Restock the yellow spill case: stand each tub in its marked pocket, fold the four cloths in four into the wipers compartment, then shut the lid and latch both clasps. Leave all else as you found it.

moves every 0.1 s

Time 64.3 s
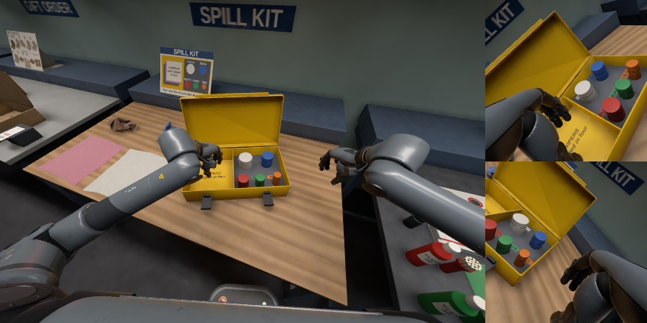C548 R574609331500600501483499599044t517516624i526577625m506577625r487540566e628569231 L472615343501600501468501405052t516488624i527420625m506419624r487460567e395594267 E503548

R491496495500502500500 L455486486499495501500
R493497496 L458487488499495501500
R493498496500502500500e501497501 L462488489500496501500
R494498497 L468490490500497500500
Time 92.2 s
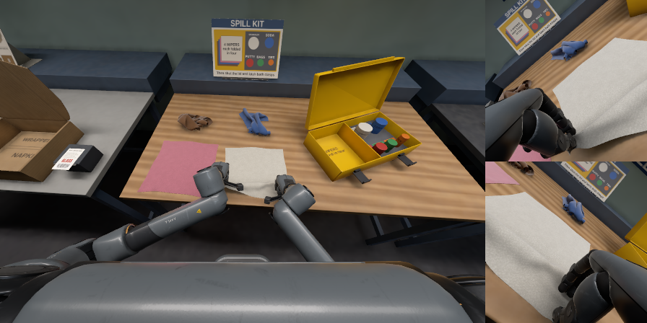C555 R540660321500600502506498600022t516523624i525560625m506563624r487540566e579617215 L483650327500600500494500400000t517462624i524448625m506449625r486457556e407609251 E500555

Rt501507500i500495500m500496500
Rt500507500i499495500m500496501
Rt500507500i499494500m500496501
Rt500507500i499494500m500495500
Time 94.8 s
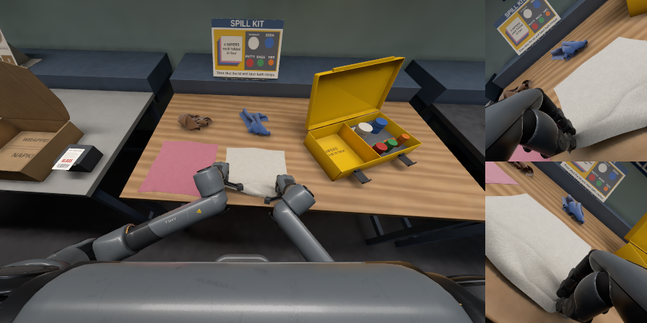C555 R540660321500600503506497600000t516536624i524551625m506550624r486542556e579617214 L483650327500600500494500400000t517462624i524448625m506449625r486457556e407609251 E500555

R500500499t502515495i499492497m500495497 L500499501
R501496500t502517494i499491497m500494497 L500498502
R501493501 L500497502
R501491501 L500497502
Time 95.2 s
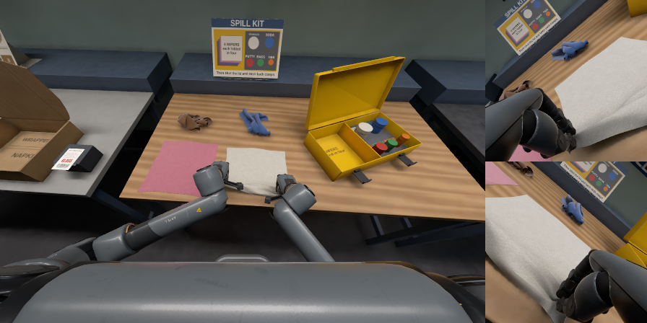C555 R540659320500600502506498600000t516536624i524550625m506550623r486542556e579617214 L483649327500600500494500400000t517462624i524448625m506449625r486457556e407609252 E500555

R501491502m500494497 L500497503
R501491503 L500496503
R501492504 L500495504
R502491506t503517494 L500494504
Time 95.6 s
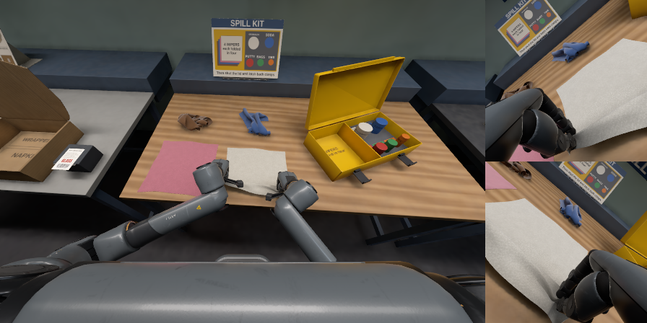C555 R541655322500600503506497600000t516536624i524550625m506550623r486542556e580617216 L483647329500600500494500400000t517462624i524448625m506449625r486457556e407609253 E500555

R503489508 L500495504
R503487509 L500495505
R503486510 L500495505
R503486510 L500496504
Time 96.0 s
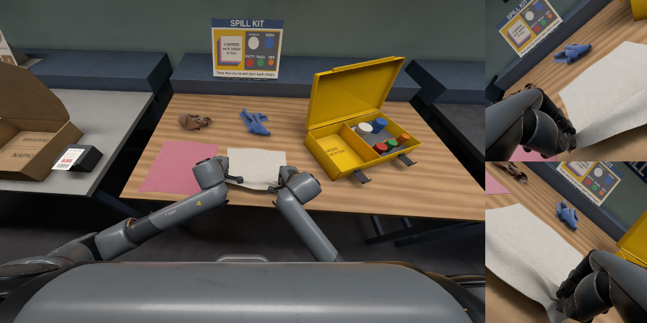C555 R542650325500600503506497600000t516536624i524550625m506550623r486542556e580618220 L483645330500600500494500400000t517462624i524448625m506449625r486457556e408609255 E500555

R504486510 L500497502
R504486510 L500497502
R503488508 L500497501
R502491506 L500498501
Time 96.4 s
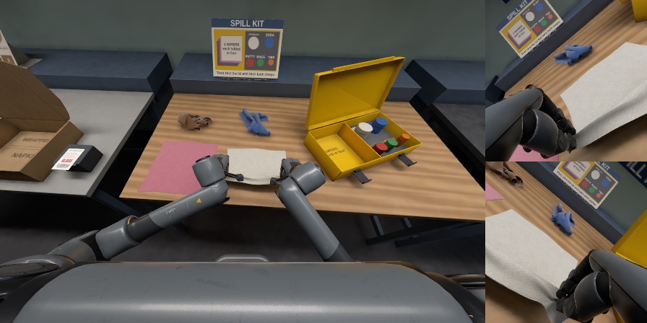C555 R543644329500600502506498600000t516536624i524550625m506550623r486543556e580619225 L483644331500600500494500400000t517462624i524448625m506449625r486457556e408609255 E500555

R502495504
R501498501
hold
hold
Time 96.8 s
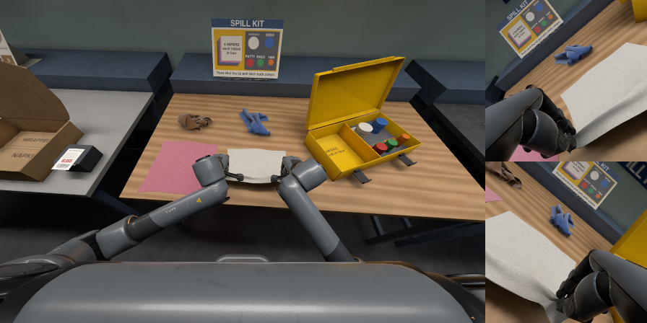C555 R544643330500600503506497600000t516536624i524550625m506550623r486543556e580619226 L484644332500600500494500400000t517462624i524448625m506449625r486457556e408609256 E500555

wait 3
R500500501 L499500501
R501498504 L500498504
R502496508 L501495508
R503493513e503500515 L502492514
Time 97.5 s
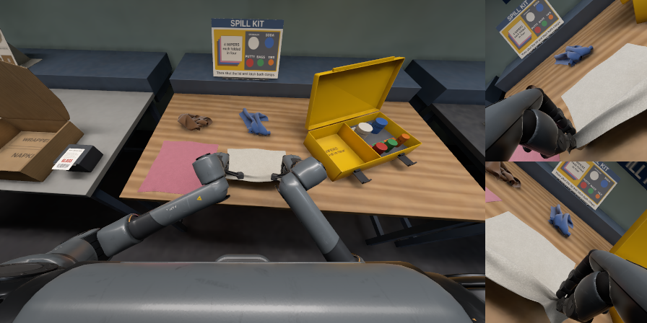C555 R544642332500600503506497600000t516536624i524550625m506549623r486543556e580619228 L484643334500600500494500400000t517462624i524448625m506449625r486457556e409609257 E500555

R503490518 L502490519
R504489521 L502489523
R504490523 L502490524499500500500
R504492524499500500500 L502492525
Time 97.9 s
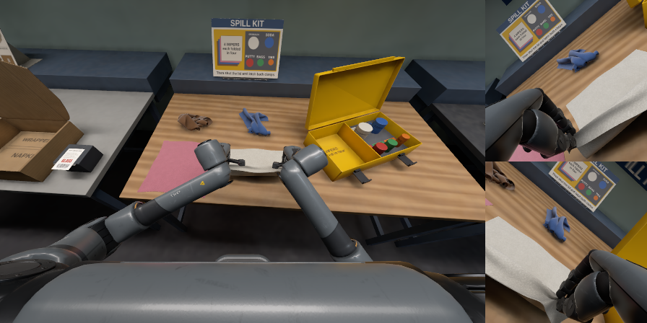C555 R545638341500600502506498600000t516536624i524550625m506549623r486543556e580619237 L485638343500600499495499400000t517462624i524448625m506449625r486457556e412608264 E500555

R505495525498500500500 L502496526499500500500e508493521
R505500526498500500500 L502500527498500500500
R505505526497500500500 L502505527497500500500
R504511524496500500500 L502510525497500500500
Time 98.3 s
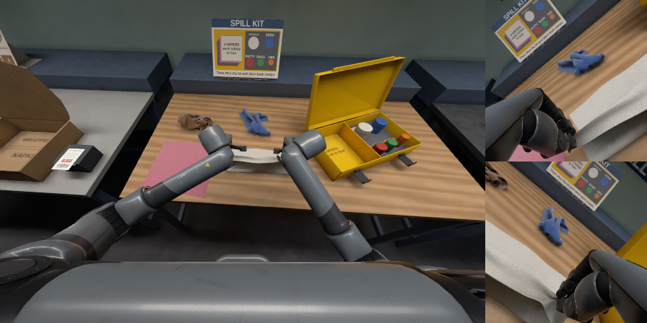C555 R547637351499600498506502600000t516536624i524550625m506549623r486542556e579618249 L486638354500600496495496400000t517462624i524448625m506449625r486457556e417605273 E500555

R504514522496500500500 L502514523497500500500
R504516521496500500500 L502517522496500501500
R504518520496500500500 L502518521496500501500
R504519519495500500500 L501518521496500500500
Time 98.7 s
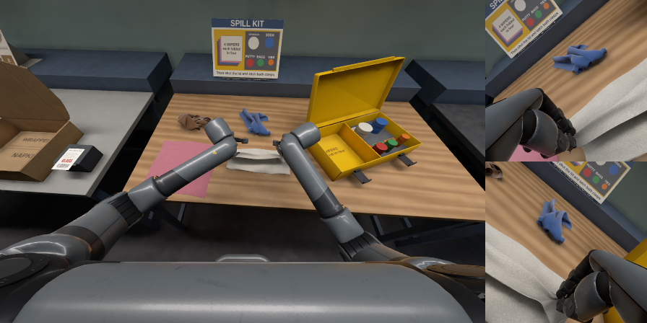C555 R548644361499600491506509599000t516536624i524550625m506549623r486542556e577616258 L487645364499599490495490401000t517462624i524448625m506449625r486457556e423603279 E500555

R503518519495500500500 L501518520496500500500
R503517518496500500500 L501517519496500500500
R503515516497500500500 L501516517497500500500
R503512512497500500500 L500512513498500500500
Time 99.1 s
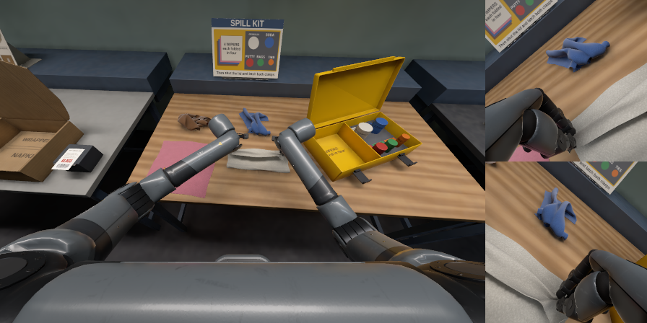C555 R549651368499599484506516599000t516536624i524550625m506549623r486542556e575613266 L488652372500599484495484401000t517462624i524448625m506449625r486457556e429601285 E500555

R502508508 L499509509499500501500
hold
R501501500
hold
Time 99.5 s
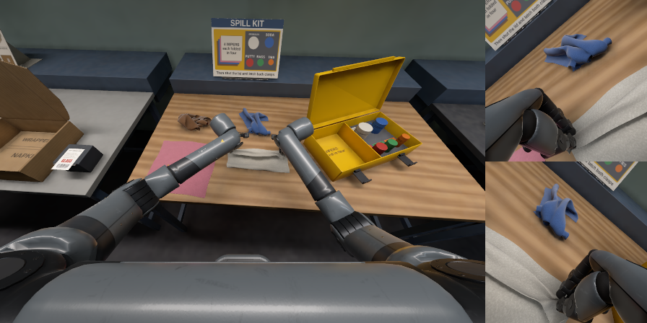C555 R549653370499598483506517598000t516536624i524550625m506549623r486542556e574612268 L488654374499598483495483402000t517462624i524448625m506449625r486457556e431600286 E500555

L499501500500500500500
hold
hold
L498499499
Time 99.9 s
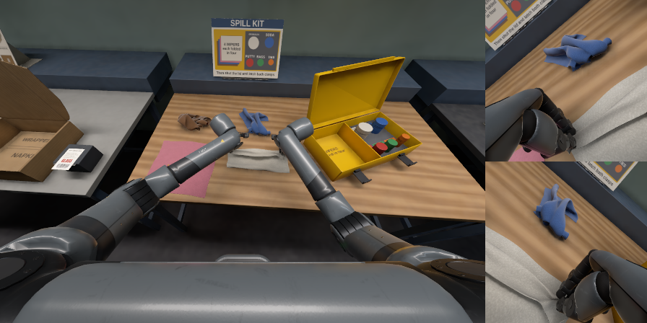C555 R549653370499599483506517598000t516536624i524550625m506549623r486542556e574612268 L488654374499598483495483402000t517462624i524448625m506449625r486457556e432600286 E500555

R501498499498500500500 L498496497499500501500
R501496498497500500500 L498494496497500501500
R501495499496500500500 L498492495496500500500
R501495499496500500500 L498491494496500500500
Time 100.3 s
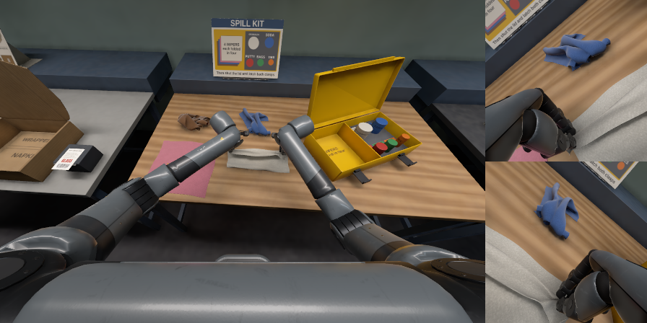C555 R549652370498598480506520598000t516536624i524550625m506549623r486542556e574612270 L488652373499598480495480402000t517462624i524448625m506449625r486457556e431600287 E500555

R501495499496500500500 L498493494496500501500
R501497498496500499500 L498496494496500501500
R501501498496500499500 L499501494495500501500
R501504499495500500500 L499506494495500500500
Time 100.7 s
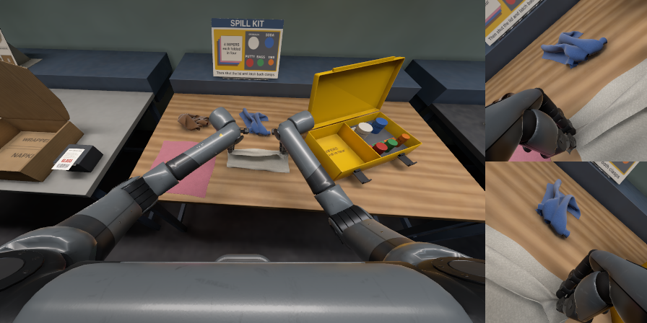C555 R549651369499596474506526596000t516536624i524550625m506549623r486542556e573610273 L488650370499596473495473404000t517462624i524448625m506449625r486457556e431599288 E500555

R502507500495500500500 L499510495495500500500
R501508499496500500500 L499511495496500501500
R501508499497499500500 L499511495497500501500
R501507499497499500500 L499509496497500500500
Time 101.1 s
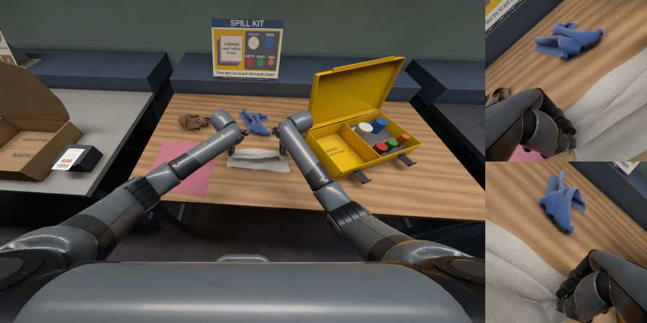C555 R549653369498595468505532594000t516536624i524550625m506549623r486542556e572609275 L488654368498595468495468405000t517462624i524448625m506449625r486457556e433599288 E500555

R501504499498500500500 L499506497
hold
hold
hold
R501499500t502513496i500495498m500497499r500500501 L499499500t501484494i499508497m500505497r500500501
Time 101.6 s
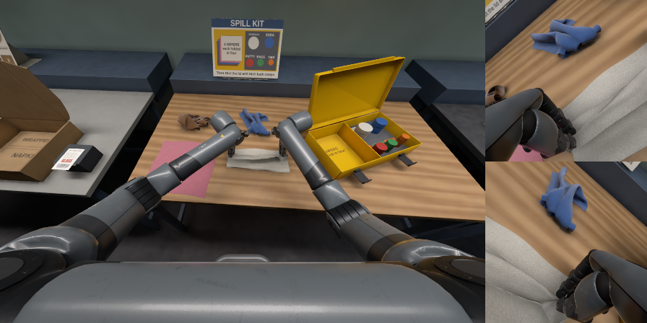C555 R549654369498594466505534594000t516536624i524550625m506549623r486542556e572609275 L488655367499594466495466406000t517462624i524448625m506449625r486457556e433600288 E500555

R501498500t501499499i501509501m500511501r500499504 L499498501t500500498i501494501m500491500r500501504
R501498501t501483500i502523501m500523501r500497507 L499498501t500518499i502480501m500478500r500503507
R501498501t500477501i503528500m500526501r500499506 L499498500t500524499i503473499m500474500r500501506
R500497501t500480500i502520499m500520500r500500506 L500497500i502478498m500480500r500500506e498497503
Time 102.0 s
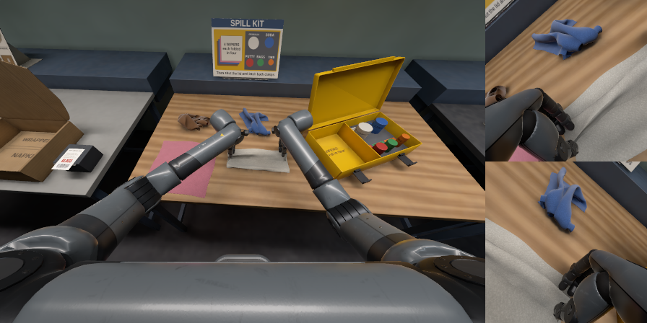C555 R549653369498594466505534594030t517523624i526570626m506570625r487540563e572609276 L488654368498594466495466406029t517476624i525432626m506430625r487460563e433599288 E500555

R500496500t500490500i501510499m500510500r500500504 L500497501t500511500r500500504
R500496500 L500497501
R500497501i500501500 L500496501t500501500
R499497501501500500500 L500496500
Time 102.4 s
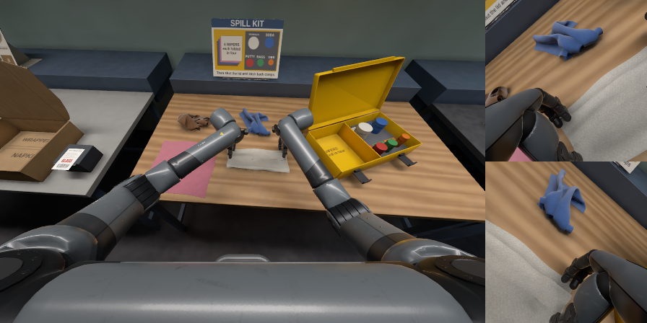C555 R549652370498594466505534594050t517513624i527580625m506580625r487540567e572608276 L488653368498594466495466406050t517487624i527420625m506420625r487460566e432598289 E500555

R499497500 L500496500501500500500
R499495499503500500500 L499495500503500500500
R499493498504500500500 L498493499504500500500
R499491497506500499500 L497491499506500500500
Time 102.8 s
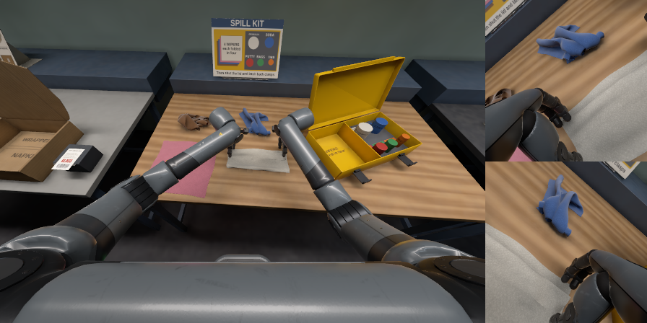C555 R549650370498595470505530595050t517513624i527580625m506580625r487540567e572609275 L487651368499595470495470405050t517486623i527420625m506420625r487460566e431599288 E500555

R498489497507500499500 L497489499507500500500
R498489497507500500500 L497488499507500500500
R498489497507500500500 L497488499507500500500
R498489498507500499500 L498488499507500499500
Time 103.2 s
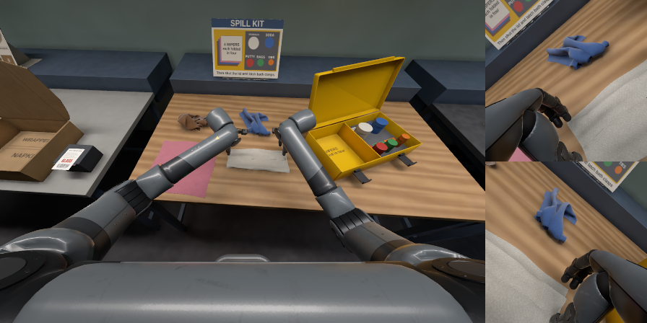C555 R548645369499598480506520598050t517513624i527580625m506580625r487540567e574612270 L486646368499598480495480402050t517486623i527420625m506420625r487460566e426600285 E500555

R497489498507500499500 L497488499507500499500
R498489497507500500500 L497488499507500500500
R498489497507500500500 L497489498507500500500
R498489498507500500500 L497488499508500500500
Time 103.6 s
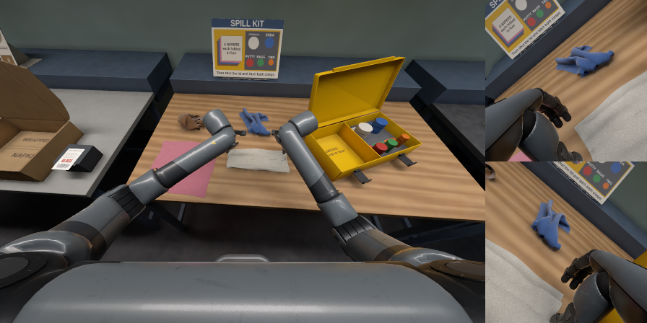C555 R547640368499600491506509599050t517513624i527580625m506580625r487540567e575613266 L485641368499600491495491401050t517486623i527420625m506420625r487460566e423601282 E500555

R498489498507500500500 L498489499507500500500
R498491498506500500500 L498491499505500500500
R499494498504500499500e505501495 L498494499504500499500
L499497500
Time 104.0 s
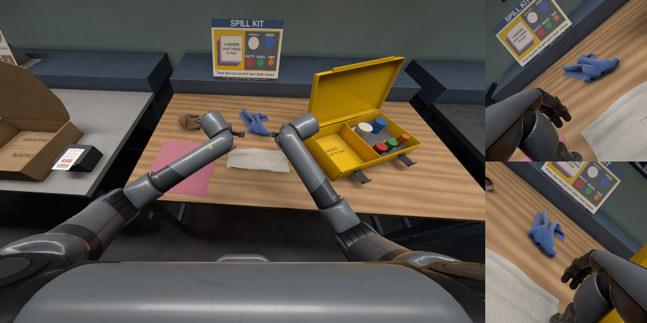C555 R547636368500600500506500600050t517513624i527580625m506580625r487540567e577614263 L484637368500600500495500400050t517486623i527420625m506420625r487460566e420602280 E500555

hold
hold
hold
R500502496t500503500i500497500m500497500 L501503497t500497500i500503500m500503500
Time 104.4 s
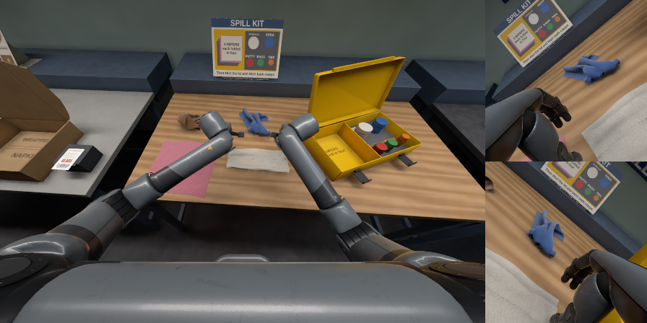C555 R547636368500600500506500600050t517513624i527580625m506580625r487540567e577614263 L484636368500600500494500400050t517486623i527420625m506420625r487460566e420602279 E500555

R501505492501500500500t500509500i499492500m500492500 L502506494501500500500t500494500i500505500m500505500
R502509486t500502500i500498500m500498500 L504511490i500505500m500505500
R503512481502500500500t500506499i500497499m500498499r500500499 L505514486502500500500t500496500i500504500m500504500
R504517475502500500500t500501500i500497500m500498500r500500501 L505520482502500500500t500497500e496507486
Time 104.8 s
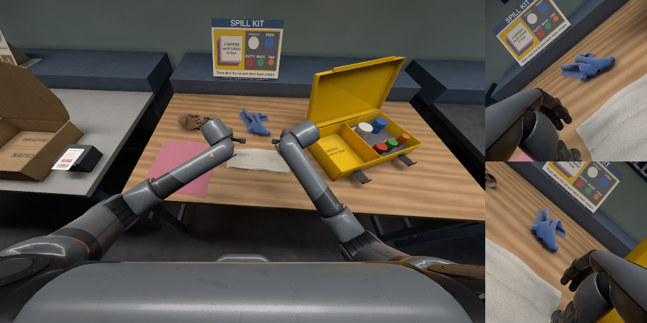C555 R548640362500600502506498600040t517519624i526575625m506576624r487540566e578616256 L486641364500600501494502400039t517481623i526426625m506425625r487460566e419604276 E500555

R505519471502500500500t500504500i500495500m500496500r500500501 L506522480502500500500t500499500e496508485
R504520470502500500500t500504500i500496500m500496500 L506524481502500500500t500498500i500502500m500502500e498509485
R504521473t500502500i500499500m500498500 L506524483502500500500t500500501i500500499m500501500
R503521481501500500500t500506499i500497500m500497500r500500499 L504521490t500501500i500499500m500499500
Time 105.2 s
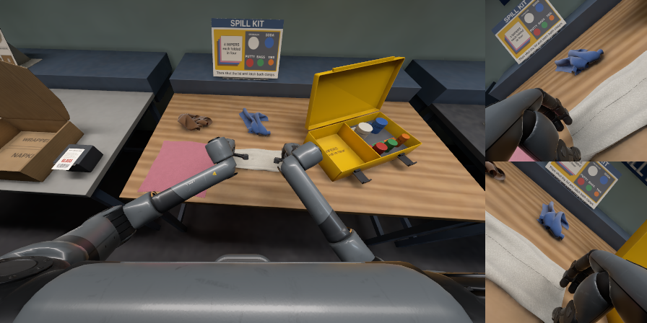C555 R549648352500600504506496600032t517523624i526571625m506571624r487540567e580619241 L488650357500600504494504400035t517479623i526428625m506427625r487460566e418608270 E500555

R502520489t500501500i500498500m500499500 L502518495501500500500t500501500i500499500m500499500
R501516495t500503500m500499500 L500514498
R500511499t501508498i500496499m500496499r500500498 L499510499
R500509500t500501500i500499500m500499500r500500501 L500507500
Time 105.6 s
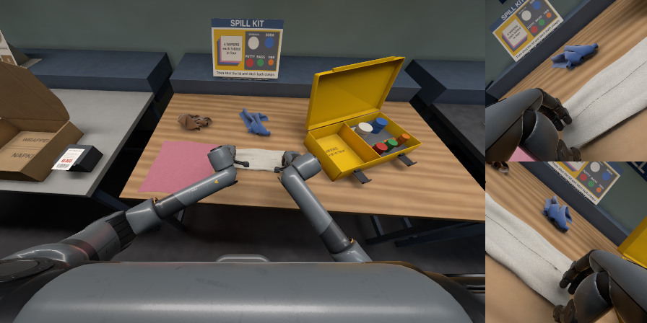C555 R550655347500600505506495600027t517526623i525569625m506570624r487540566e580619236 L489657355500600505494505400037t517480624i526427625m506427625r487460566e419609267 E500555

R500508500t500497500i500501500r500500501 L500507500
R500507499 L500507500
R500507499 L500507500
R500507500 L500506500
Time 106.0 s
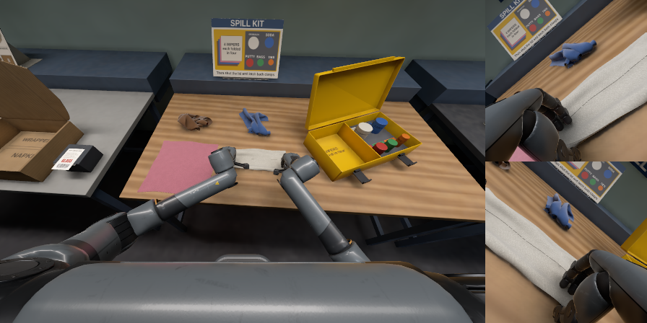C555 R550659347500600505506495600027t517525623i525569624m506569624r487540567e580619236 L489660355500600505494505400037t517480624i526427625m506427625r487460566e420610267 E500555

R500506500 L500506500
R500503500
R500502500 Lt500499500
Rt500500501
hold
Rt500501501i500498501m500498501 Lt500497500i500503500m500503500
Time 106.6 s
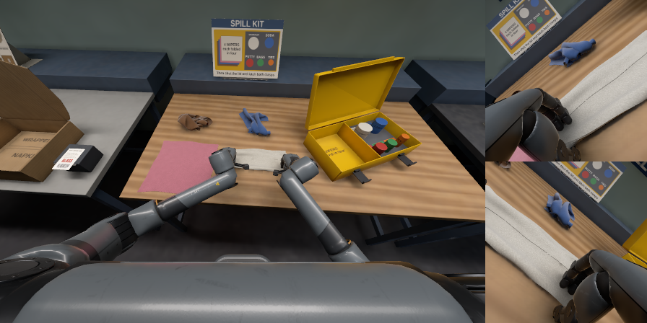C555 R550660347500600505506495600027t517525623i526569624m506569624r487540567e580619236 L489661355500600505494505400037t517480624i526427625m506427625r487460566e420610267 E500555

R500502499t500505500i500496500m500496500 Lt500495500i500505500m500505500
Ri500495500m500495500 L499502499m500505500
R500503499t500506500i499494500m500495500 L499502498t500495500i500505500m500505500
R501503498i500495500m500495500 L499502498t500495500i500505500m500505500
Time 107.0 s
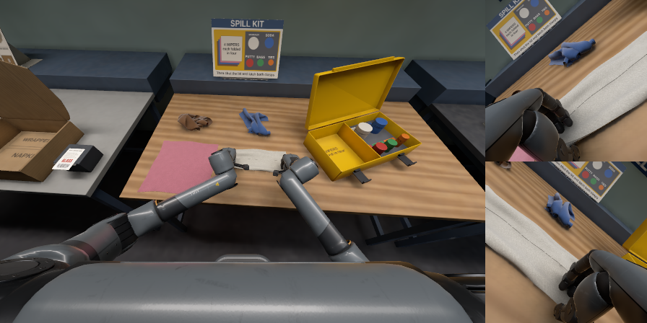C555 R550660347500600505506495600019t516528624i525564625m506564625r487540567e580619236 L489661355500600505494505400028t517476624i525432625m506432625r487460566e420610267 E500555

R501503498t500506500i499494500m500495500 L499503498t500495500i500505500m500505500
R501503499t501506500i499494500m500495500 L499503498t500495500i500505500m500505500
R501503499t500506500i499494500m500495500 L500502498t500495500i500505500m500505500
R501503499t500507499i499493499m500495500 L500502499t500495500i500505500m500505500
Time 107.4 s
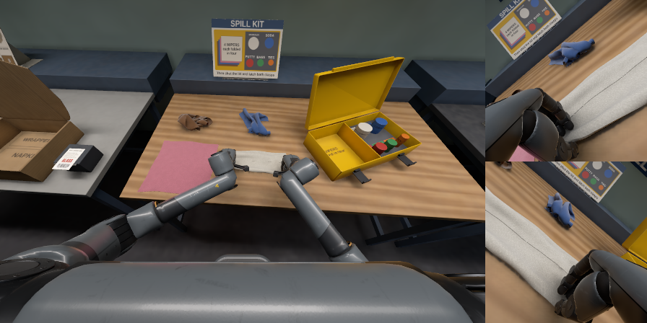C555 R550660346500600505506495600007t517533624i524556625m506558625r487540567e580619235 L489661353501600505494505400017t517471624i525438625m506438625r487460566e420611266 E500555

R500503499t500508499i499493499m500495500 L499502499t500494500i500505500m500505500
R500503499t500507499i499494499m500495500 L499502498t500494500i499505500m500506500
Rt500506500m500494500 L499503498t500493500i499506500m500506500
R501503499t500507499i500497499m500500499 L499503498t500493499i499506499m500506499
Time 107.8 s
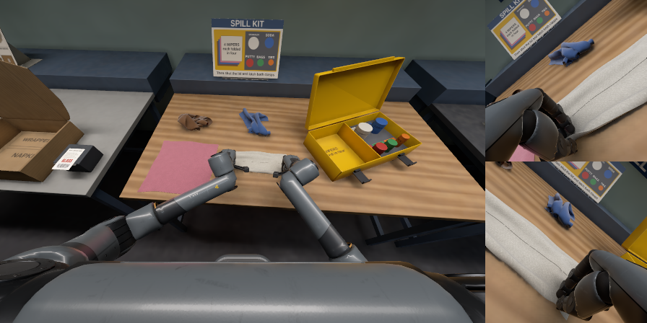C555 R550660346500600505506495600000t516538624i524550625m506553625r487540567e580619234 L489661352501600506494506400006t516467625i524445625m506444625r487460566e419611265 E500555

Rt501508499m500501499 L499503498t500492499i499506499m500507499
R501503499t501506498i500498500m500496499 L499503498t500491499i500505499m500507499
R501503500500500500500t501509497i500496499m500493499r500500498 L499503498t501496499i500505499m500502499
Rt502511496i499494498m500493498r500500497 Lt501491498i500503499m500505498
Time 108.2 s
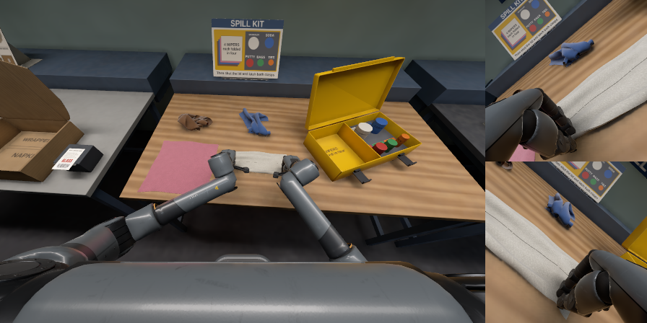C555 R550660345500600505506495600000t516541624i524551625m506552625r487540567e580619234 L489661352501600506494506400002t516466625i524448625m506446626r487460566e419611265 E500555

Ri499493498m500495498r500500497 Lt502486496i500505498m500507496r500500498
Rt502511496r500500497 Lt502484495i499506498m500509496r500500497
Rr500500497 Lr500500497
Rr500500497 Lr500500497
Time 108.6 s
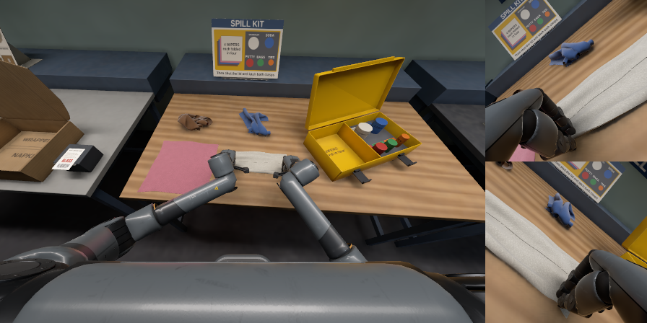C555 R550660345500600506506494600000t516542624i524550625m506548624r487540562e580619234 L489661352500600506494506400001t516464625i524448625m506446626r487460564e419611265 E500555

Rr500500497 Lr500500497
Rr500500497 Lr500500497
Lr500500497
Rr500501498
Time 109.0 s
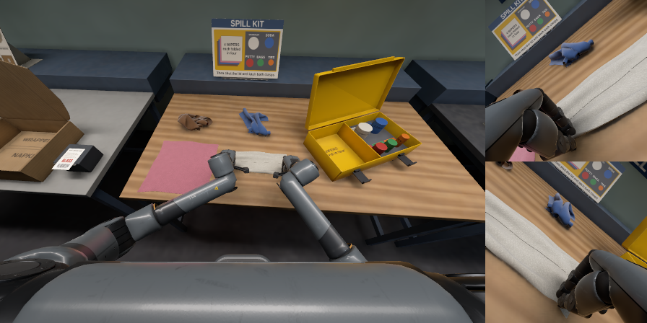C555 R550660345500600506506494600000t516542624i524550625m506548624r487540559e580619234 L489661352500600506494506400001t516464625i524448625m506446626r487460560e419611265 E500555

Lr500499497
Rr500501499
Rt502513496i499493497m500496498r500501499 Lt502483495i499507497m500509496
R501498500t503517494i499491496m500494497r500501499 L499500500t503479493i499509496m500511494r500498499
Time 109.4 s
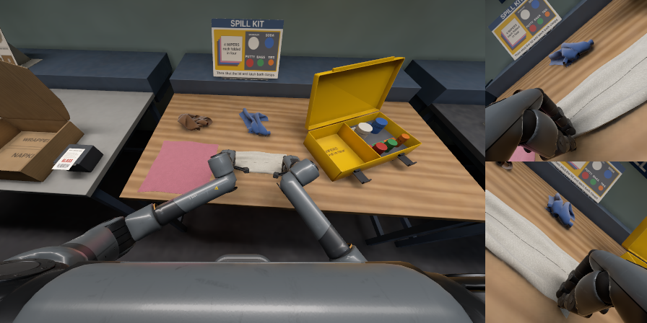C555 R550660345500600505506495600000t516542624i524550625m506548624r487542557e580619234 L489661352500600506494506400000t516464625i524448625m506446626r487458557e419611265 E500555

R501494500 L499496500
R501491501t503518493r500501500 L499493500m500511495
R500490501i499492497 L500491500i499510496
R500489501m500494497 L500490500
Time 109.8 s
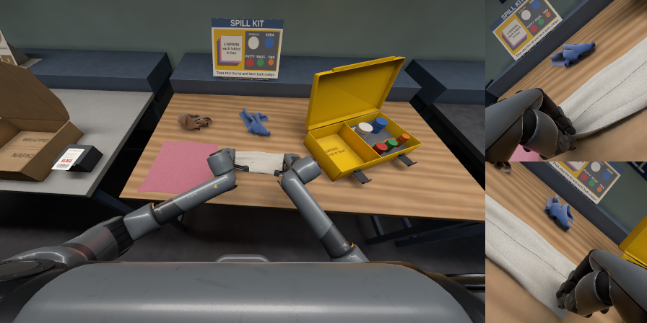C555 R550656345500600505506495600000t516542624i524549624m506548624r486543557e580619234 L488658351500600505494505400000t516463624i524448625m506448626r486457556e418611265 E500555

R500490501 L500489501e497496505
R500490502 L500489502
R499490503t501501500i500502500m500503501r500499503 L500490502
R500490503r500498506 L500491503
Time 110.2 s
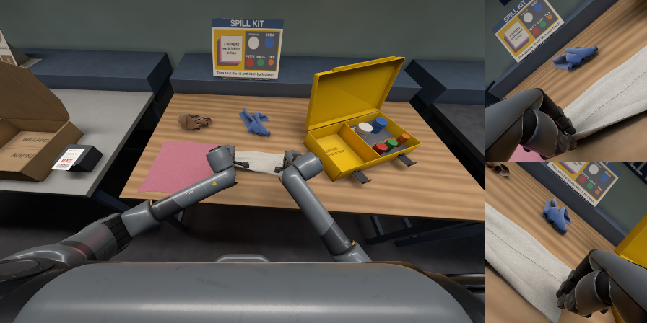C555 R550653346500600505506495600000t516541624i524550625m506548624r486543557e580619235 L488654352500600505494505400000t516463624i524448625m506448626r486457556e417609266 E500555

R500490504i500501500r500498507 L500490504
R500488506r500499505 L501489505
R500486509t501502499i500502500m500501500r500499504 L500486506
R501482511i500502500 L500482508
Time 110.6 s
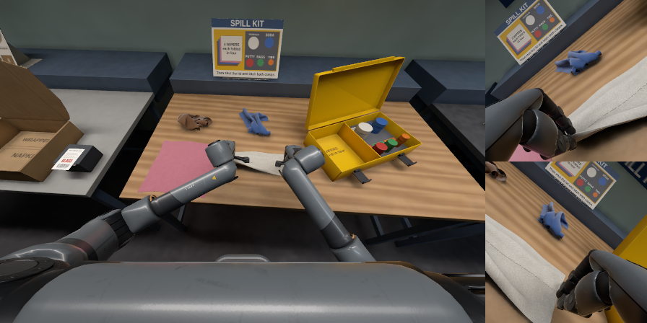C555 R550647349500600505506495600000t516540624i524550625m506551625r487540565e580619239 L489649354500600505494505400000t516463624i524448625m506448626r486457556e418608268 E500555

R501480512 L500480510
R500478512i500502500 L501479511
R500478512i500502500 L501477511
R501479513i500502500m500499500 L501478511
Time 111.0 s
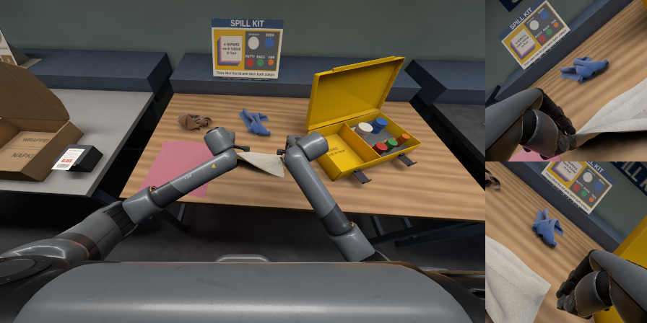C555 R550638354500600505506495600000t516539624i524550625m506551625r487540566e580618246 L489639359500600505494505400000t516463624i524448625m506448626r486457556e419606273 E500555

R501479513i500502500e503495520 L501478511499500500500
R500478512499500500500 L500478510e502491514
R500478512t501503499 L500478510e501490514
R500478511499500500500i500503500 L500478510499500500500
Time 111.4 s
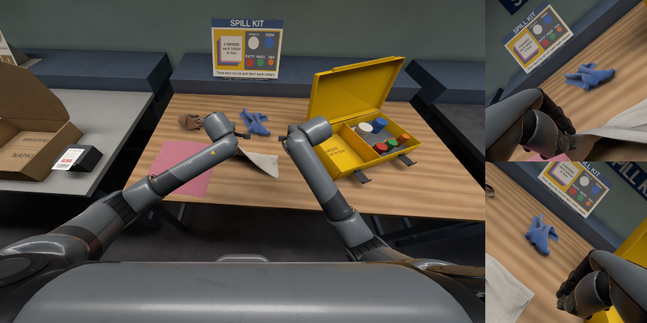C555 R550629359500600504506496600000t516539624i524550625m506550625r487540566e581616255 L489630363500600505494505400000t516463624i524448625m506448626r486457556e420603279 E500555

R500477511499500500500i500503500 L500477510
R501477511498500500500 L501477510498500500500
R501478511 L501478509
R500478511498500500500 L501478509498500500500
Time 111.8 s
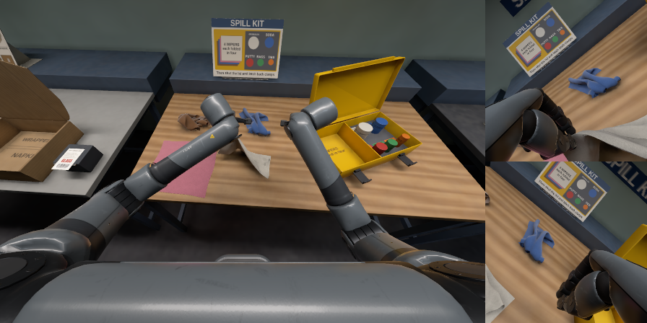C555 R551618364500600502506498600000t516539624i524550625m506550625r487540566e580613264 L489619368500600502495502400000t516463624i524448625m506448626r486457556e422599284 E500555

R500479510i500503500 L501479509
R500483508499500500500i500503500 L500483507499500500500
R501488505t500503499i500503500 L500488504
R500494502i500503500 L500493502
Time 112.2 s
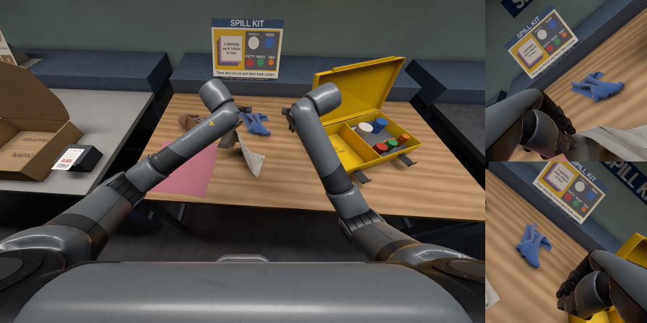C555 R551611367500600500506500600000t515539624i524550625m506550625r487540566e579610271 L489613371500600500495500400000t517463624i524448625m506448626r486457556e424596288 E500555

Ri500503500
R500500500t501503499i500503500m500500499
Ri500503500
Ri500502500
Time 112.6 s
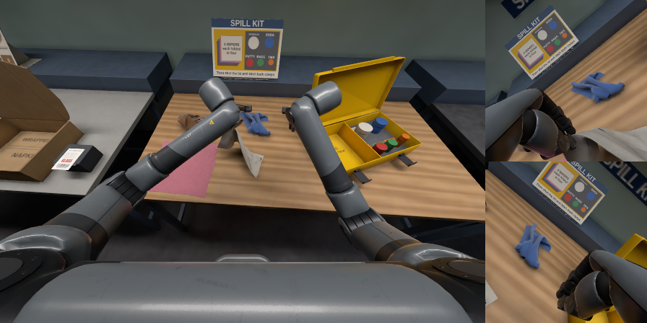C555 R551611367500600500506500600000t515539624i524550625m506551624r487540566e579609271 L489612371500600501495501400000t517463624i524448625m506448626r486457556e425595289 E500555

Rt501504499i500502500m500499500r500500499
Ri500502500
Ri500502500r500501498
Ri500503500
Rt501503499i500503500
Ri500503500
Ri500503500r500500501
Ri500503500
Ri500503500
